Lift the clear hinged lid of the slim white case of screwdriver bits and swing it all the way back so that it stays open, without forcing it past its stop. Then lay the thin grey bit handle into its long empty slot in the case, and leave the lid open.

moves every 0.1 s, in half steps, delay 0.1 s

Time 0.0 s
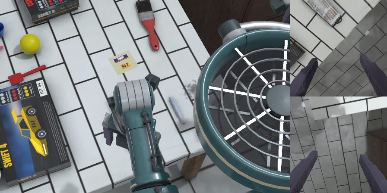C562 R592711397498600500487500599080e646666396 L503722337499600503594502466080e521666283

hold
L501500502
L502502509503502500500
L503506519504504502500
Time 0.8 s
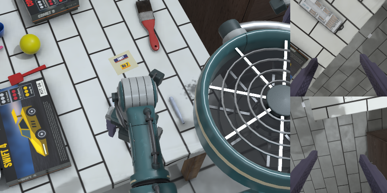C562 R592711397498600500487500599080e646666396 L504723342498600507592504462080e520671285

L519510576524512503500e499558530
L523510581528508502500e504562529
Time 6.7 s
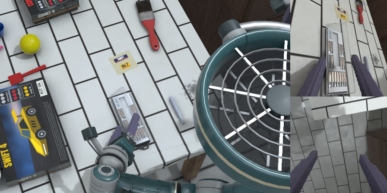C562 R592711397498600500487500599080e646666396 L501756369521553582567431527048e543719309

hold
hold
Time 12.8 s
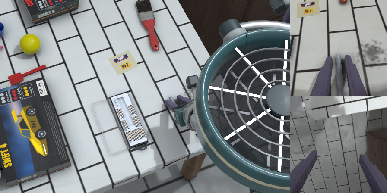C562 R592711397498600500487500599080e646666396 L531761387474574562592500538022e584729311

L500500500500500500485
hold
hold
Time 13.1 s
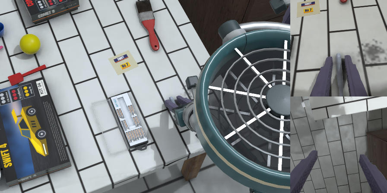C562 R592711397498600500487500599080e646666396 L531762387474574562592500538022e584729311

hold
hold
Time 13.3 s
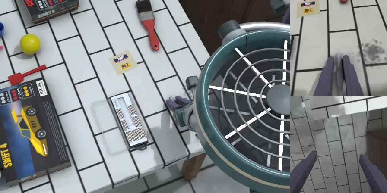C562 R592711397498600500487500599080e646666396 L531762387474574562592500538016e584729311

hold
L500498500
L500488500500500500497
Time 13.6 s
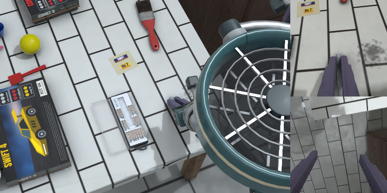C562 R592711397498600500487500599080e646666396 L531762387474574562592500538009e584729311

L497476503
L482464507500500503500e479500513
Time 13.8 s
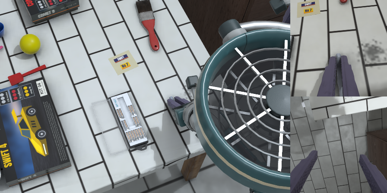C562 R592711397498600500487500599080e646666396 L531761387474574562592500538009e584729311

L465458512498502504500
L448466516498502504500
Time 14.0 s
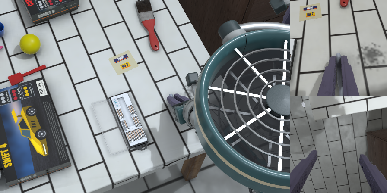C562 R592711397498600500487500599080e646666396 L530758388474574562592500539008e583729313

L438482520500502503500e454492535
L448494519500502503500e469490535
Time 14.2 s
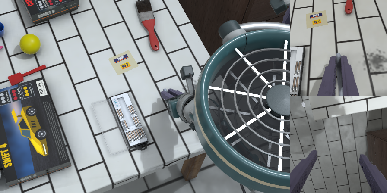C562 R592711397498600500487500599080e646666396 L524754389473574561593502538008e577729316

L465500512500502503500e481492524
L484502506
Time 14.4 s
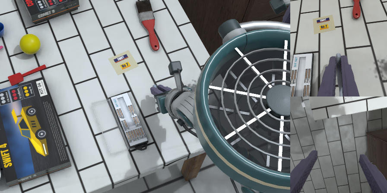C562 R592711397498600500487500599080e646666396 L518753391473574562593503537008e573728320

hold
hold
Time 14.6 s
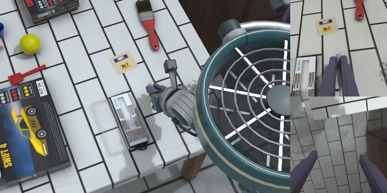C562 R592711397498600500487500599080e646666396 L516753392473574562593504536008e572727321

L500500500
hold
L488500495
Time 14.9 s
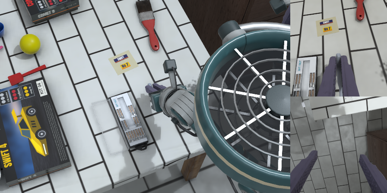C562 R592711397498600500487500599080e646666396 L516753392473574562593504536008e572727321

L468500488
L443502478
